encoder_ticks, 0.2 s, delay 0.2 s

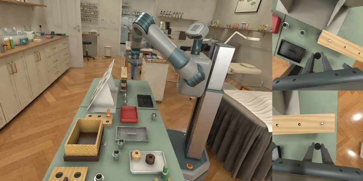R joints 103 40 -96 116 -80 88 -109, 531 -172 103, 0 0 -100, 7 -100 0, 28. L joints 131 10 -123 111 125 -58 125, 496 1 135, 0 0 -100, 73 -69 0, 28. Torso joints 538. Base. Camera 276 1200 580, 14 -90 -42, -98 -19 9
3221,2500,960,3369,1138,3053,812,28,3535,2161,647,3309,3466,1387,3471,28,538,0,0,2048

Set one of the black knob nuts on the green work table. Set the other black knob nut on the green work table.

3153,2506,900,3404,1043,2980,980,20,3424,2139,621,3350,3305,1450,3252,22,537,0,0,2048
